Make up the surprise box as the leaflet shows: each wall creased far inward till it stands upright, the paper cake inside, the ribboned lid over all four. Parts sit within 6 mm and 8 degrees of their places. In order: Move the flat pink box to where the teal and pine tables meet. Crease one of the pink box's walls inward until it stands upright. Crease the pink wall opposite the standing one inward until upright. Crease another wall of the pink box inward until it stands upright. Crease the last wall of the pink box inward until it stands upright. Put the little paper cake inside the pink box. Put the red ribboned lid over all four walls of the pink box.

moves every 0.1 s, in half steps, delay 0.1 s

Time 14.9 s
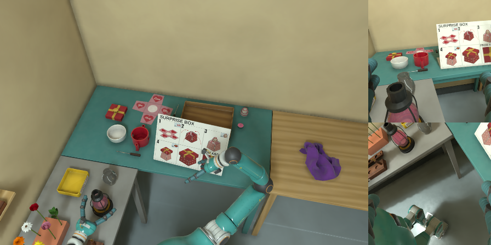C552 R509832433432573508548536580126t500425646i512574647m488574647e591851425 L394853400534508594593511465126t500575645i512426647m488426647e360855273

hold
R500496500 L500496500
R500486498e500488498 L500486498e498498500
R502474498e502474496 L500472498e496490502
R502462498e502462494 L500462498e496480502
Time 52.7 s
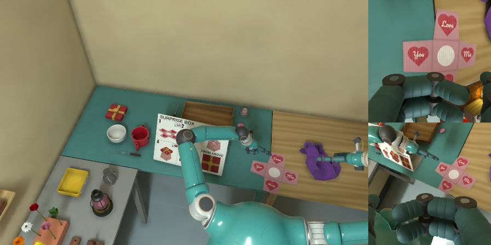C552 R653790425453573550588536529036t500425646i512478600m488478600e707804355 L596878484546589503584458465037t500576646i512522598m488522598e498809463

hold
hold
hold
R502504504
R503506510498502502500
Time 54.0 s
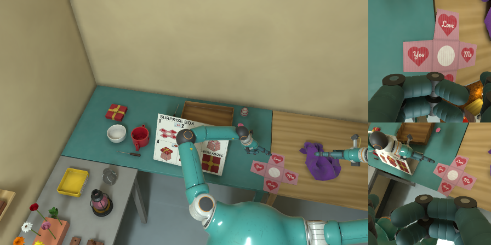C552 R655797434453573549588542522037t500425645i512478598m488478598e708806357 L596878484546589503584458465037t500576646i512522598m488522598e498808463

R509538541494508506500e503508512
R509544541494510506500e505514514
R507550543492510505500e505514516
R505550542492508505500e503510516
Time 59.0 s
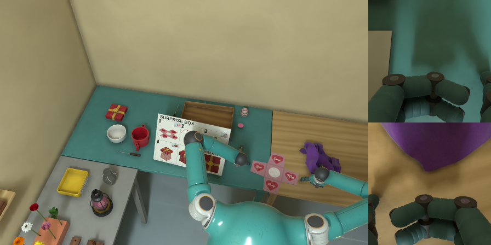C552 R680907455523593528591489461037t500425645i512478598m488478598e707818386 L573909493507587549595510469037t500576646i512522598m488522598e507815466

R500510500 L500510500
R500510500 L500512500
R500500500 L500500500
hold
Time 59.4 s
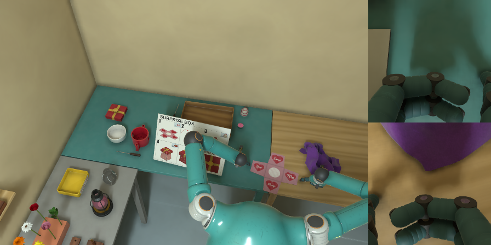C552 R680909455523593528591489461037t500425645i512478598m488478598e707818386 L573910493507587549595510469037t500576646i512522598m488522598e507816466

hold
hold
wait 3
L500502500
L500508500
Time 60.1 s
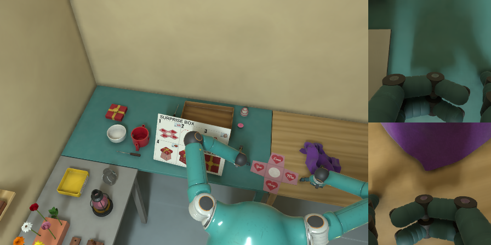C552 R680908455523593528591489461037t500425645i512478598m488478598e707818387 L573910493507587549595510469037t500576646i512522598m488522598e507816466

L500512500
L500500500
hold
hold
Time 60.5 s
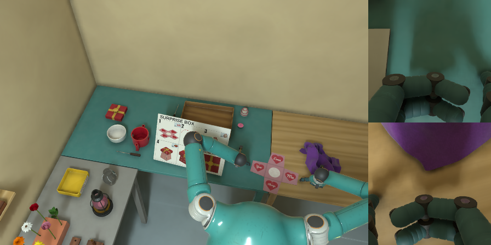C552 R680908455523593528591489461037t500425645i512478598m488478598e707818386 L573910493507587549595510469037t500576646i512522598m488522598e507817466

hold
hold
hold
R488502505e499514508 L510500497
R477502511e499514514 L521502491
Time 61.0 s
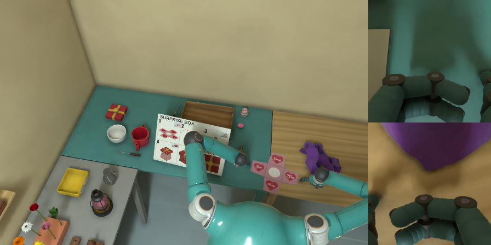C552 R680908455523593528591489461037t500425645i512478598m488478598e706819387 L573910493507587549595510469037t500576646i512522598m488522598e507817467

R477502509e497508516 L521502491
R487500507 L514500495500500502500
R492502505 L510502499
hold
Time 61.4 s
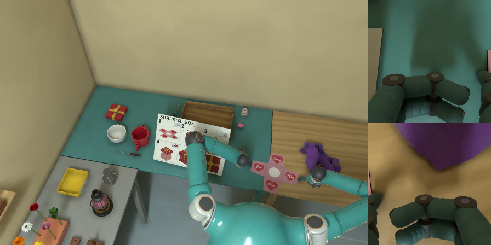C552 R676908457523593528591489461033t500429647i512478598m488478598e706820389 L576910491507587549595510469033t500571647i512522598m488522598e509818467

Lt500504498
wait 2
R496498504 L504498500
R494490504 L504490500
R492478503 L506478498
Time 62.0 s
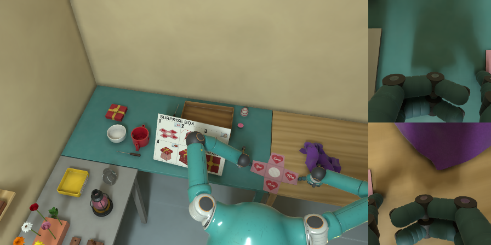C552 R676908457523593528591489461032t500429647i512478598m488478598e706820389 L577910492507587549595510469032t500571647i512522598m488522598e509817467

R492470503 L510468497
R488464503 L514462495
R484462505 L516462493
R482466507 L518464493
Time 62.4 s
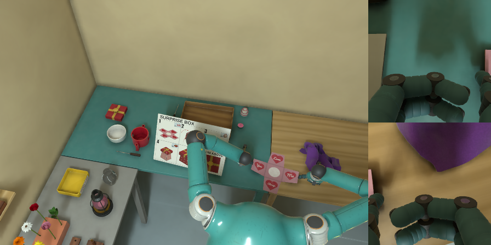C552 R675901457524593527591488461031t500431648i512478598m488478598e706817389 L578903491506587549595511469030t500569648i512522598m488522598e510813466

R482472507 L519472491
R485484507 L515482493
hold
hold
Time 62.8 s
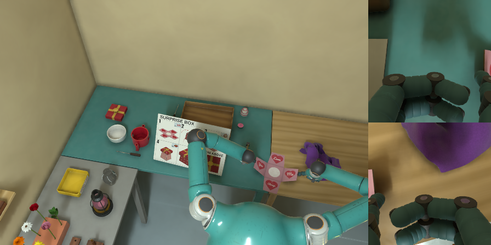C552 R672896458524593527591488461030t500432648i512478598m488478598e705816389 L580898490506587550595511470030t500569648i512522598m488522598e511811466

L504502498
R500500500 L502502500
R512498497 L490500505e490490497
R525500492 L475500510
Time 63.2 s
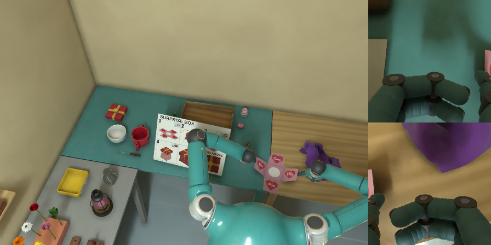C552 R673896458523593528591489461033t500428647i512478598m488478598e706816388 L580898491506587549595511469033t500571647i512522598m488522598e510810466

R531518488 L469516512
R529540488 L469540510
R518552493 L482554507
R506552498 L496552504
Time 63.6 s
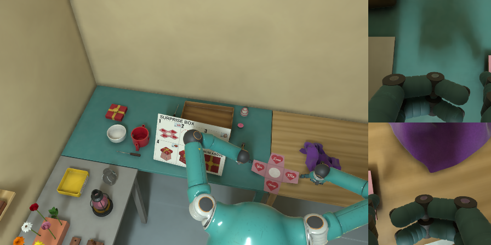C552 R679903456523593527591489461036t500425646i512478598m488478598e707818386 L574905493506587549595511469036t500575646i512522598m488522598e506814466

R492538501 L506536498
R486520505 L512516495
R488508503 L515494493500498502500
L515478493502498504500
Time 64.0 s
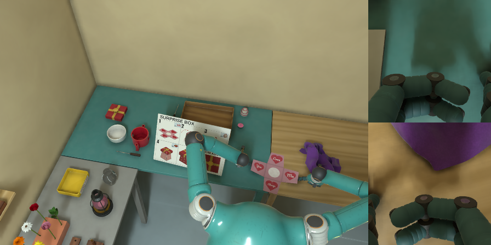C552 R677908456523593528591489461036t500426646i512478598m488478598e706821388 L576909492505587549595511470035t500574646i512522598m488522598e509817467

L521460489503496508500
L527448484505492512500e550462495
R500502502 L538440478507488516500
L546440473507488520500
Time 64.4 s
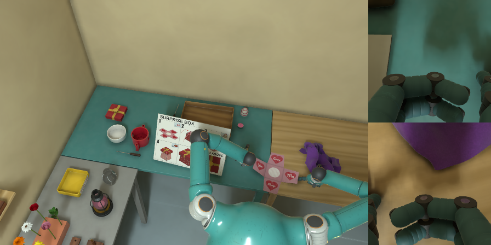C552 R677908456523593528591489461035t500427646i512478598m488478598e706821388 L580899489495585553595520476032t500571647i512522598m488522598e518811466

L552450469506488524500
L550460471508486525500
L552470473507490518500
L550484477503494510500
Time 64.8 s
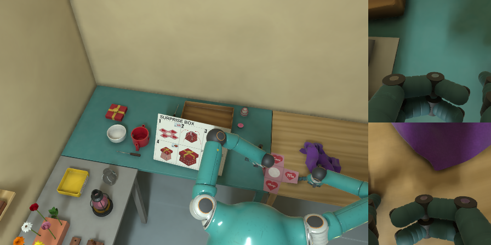C552 R677908457523593528591489461035t500426646i512478598m488478598e706821388 L591889483478580556592536485035t500574646i512522598m488522598e538807462

L547500481500498502500
L545512485498504494500
L539522491495508486500
L530530496493512480500
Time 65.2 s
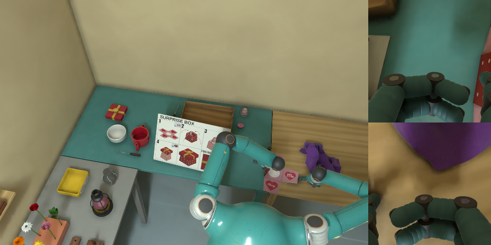C552 R677908457523593528591489461036t500426646i512478598m488478598e706821388 L600891480481581555593533483036t500575646i512522598m488522598e544810460

L522540501492516475500
L520544505490516473500
L516548505490516475500e463526516
L512546505491514477500
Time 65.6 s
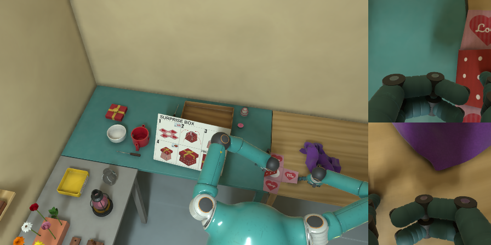C552 R677908457523593528591489461036t500426646i512478598m488478598e706821388 L605901480502586550595514471036t500575646i512522598m488522598e537815464

L508544505493514480500
L506540504493512482500
L506534504495508486500
L506526502497506490500
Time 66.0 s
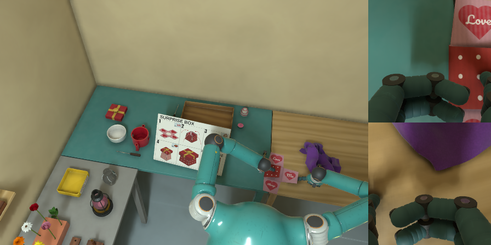C552 R677908457523593528591489461036t500426646i512478598m488478598e706821389 L607909481518587545593499463036t500575646i512522598m488522598e531822466

hold
L500504500
hold
L500502500
hold
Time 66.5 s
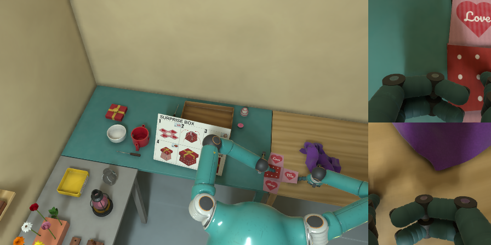C552 R677908457523593528591489461036t500425646i512478598m488478598e706821389 L608911481521587544592497462037t500576645i512522598m488522598e530823466

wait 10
L500500500
L496492502
L492480503
L484468507
L473464510500500500500
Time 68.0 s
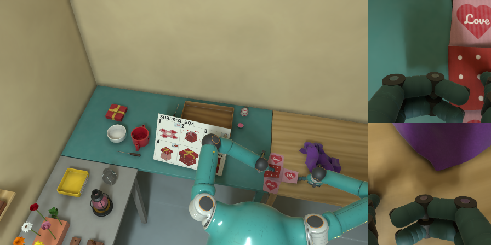C552 R677908457523593528591489461036t500425646i512478598m488478598e706821389 L606907482521587544592497462037t500575645i512522598m488522598e527821467

L463468516
L457476517
L453488519e454484501
Re498496504 L453502519e460488499
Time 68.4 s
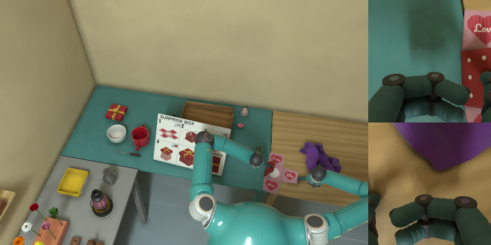C552 R677908457523593528591489461036t500425646i512478598m488478598e706821389 L598902485521587544592497462037t500575645i512522598m488522598e520817467

L465522516e466508502
L479538511498502498500e480524503
L494550504e498534504
L508542499e514530503
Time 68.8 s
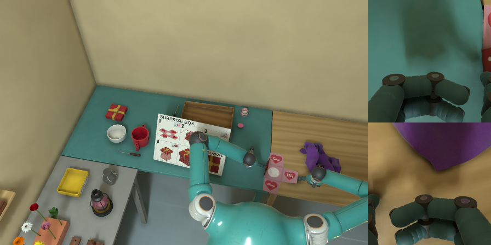C552 R677908457523593528591489461037t500425645i512478598m488478598e706820389 L592907487522588543592496461037t500575645i512522598m488522598e513818467

L516528493e522522501
L516514493
hold
hold
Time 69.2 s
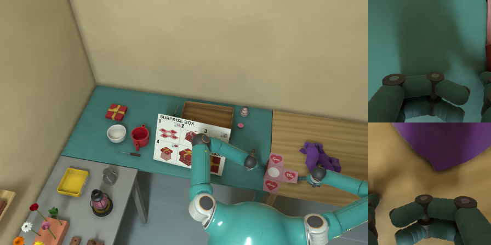C552 R677908457523593528591489461037t500425645i512478598m488478598e706820389 L595912486522588543592496461036t500575646i512522598m488522598e517823468

hold
R494488500498500498500
R490472501498502496500
R482456505497504490500
R474448506495506486500
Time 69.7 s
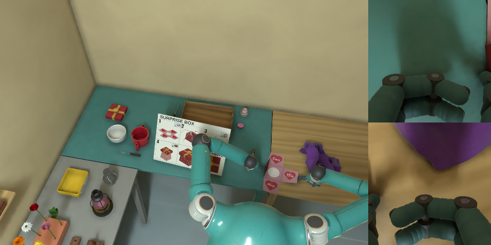C552 R676904457526593527591486460036t500426646i512478598m488478598e705819391 L595912486522588543592496461035t500574646i512522598m488522598e516823468

R463442512491506481500 L502500500
R453440513489508477500
R447448515490510473500
R447458516490510475500e442486586
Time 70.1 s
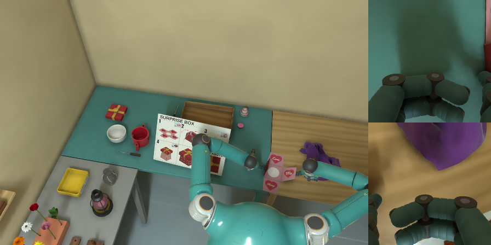C552 R669894458538590521586474457034t500428647i512478598m488478598e701817400 L595912486522587543592496461034t500573646i512522598m488522598e516823468

R447472516493506482500
R449484517497504488500
R451500517498502496500
R455512519502498506500
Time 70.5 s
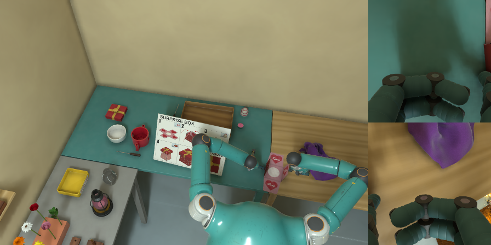C552 R657887462551585514579460454036t500426646i512478598m488478598e688816418 L595912486522588543592496461035t500574646i512522598m488522598e517823468

R465524518505494514500
R475530514509492521500
R481540513510490527500
R485546513510488529500
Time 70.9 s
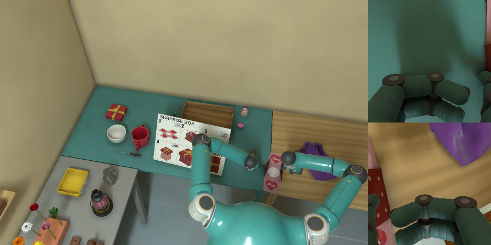C552 R649892466540589520585471456036t500426646i512478598m488478598e689820417 L595912486522588543592496461035t500574646i512522598m488522598e517823468

R489548511510488529500
R493546510510490527500
R495544508511492523500
R498540506509492521500
